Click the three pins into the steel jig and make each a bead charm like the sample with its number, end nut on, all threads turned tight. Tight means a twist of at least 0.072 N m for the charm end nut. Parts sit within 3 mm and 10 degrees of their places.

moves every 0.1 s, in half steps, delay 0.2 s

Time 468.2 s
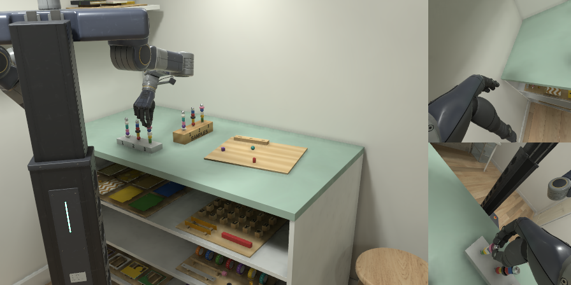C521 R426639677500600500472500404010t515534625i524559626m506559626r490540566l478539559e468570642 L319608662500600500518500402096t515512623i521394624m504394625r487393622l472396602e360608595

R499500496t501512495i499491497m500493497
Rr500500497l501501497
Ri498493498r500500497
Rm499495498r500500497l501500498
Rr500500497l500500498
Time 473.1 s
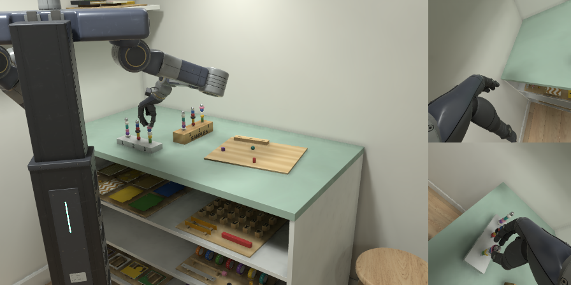C521 R426639676499600500414499551019t515530625i524564625m507564626r490540566l479539560e498579605 L319608662500600500518500402096t515512623i521394624m504394625r487393622l472396602e360608595

hold
R498478498500500498500t500499500i500501500m500501500
R494460501500496498500
R488462504500484500500i500501500
R483470509500470500500
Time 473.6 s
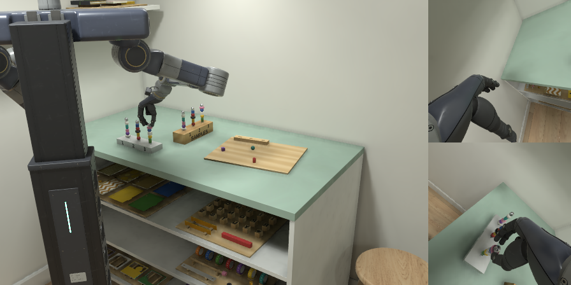C521 R426639676500600500414500551023t515528625i524565625m507566626r490540566l479539560e498578605 L319608662500600500518500402096t515512623i521394624m504394625r487393622l472396602e360608595

R478480513500464500500
R474490516500464500500e475492550
R474496516500464500500
R474496518500464500500
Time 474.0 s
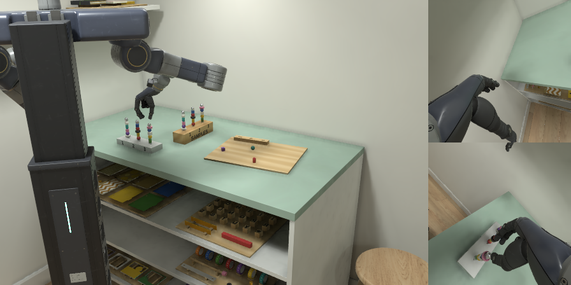C521 R423631679500600500406500533024t515527624i524566625m507567626r490540566l479539560e496576612 L319608662500600500518500402096t515512623i521394624m504394625r487393622l472396602e360608595

R472500516500466500500
R472502516500466500500
R474504516500464500500
R476508516502464500500e456492547
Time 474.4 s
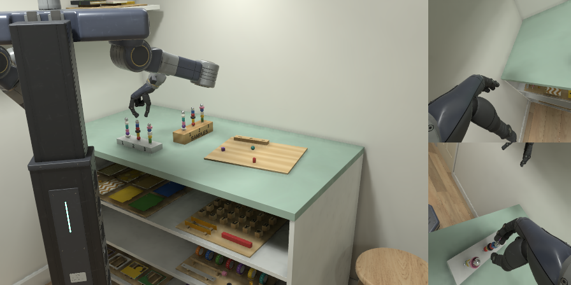C521 R417630683500600500400500506024t515527624i524567625m507567626r490540566l479539560e489575623 L319608662500600500518500402096t515512623i521394624m504394625r487393622l472396602e360609595

R481514509502466500500
R488524504500468500500
R494530501500476500500
R498530498500482500500t500501500i500499500m500499500
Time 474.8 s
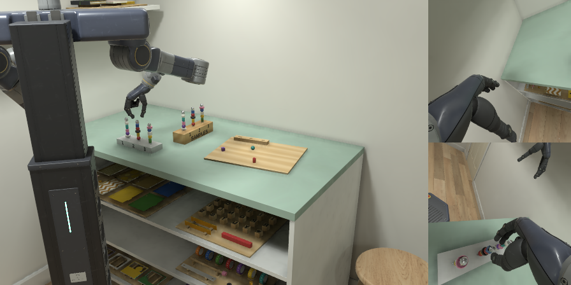C521 R412633686500600501402500479024t515527624i524567625m507567626r490540566l479539560e480575632 L319608662500600500518500402096t515512623i521394624m504394625r487393622l472396602e360609595

R500518498500468498500t500506499i500497499m500497499r500500499l500500499
R500504498500444498500t500501500i500499500m500499500r500501500
R498500498502422500500i500499500m500499500r500501500e423472554
R496500499502408500500t500502500i500497500m500496500r500500501
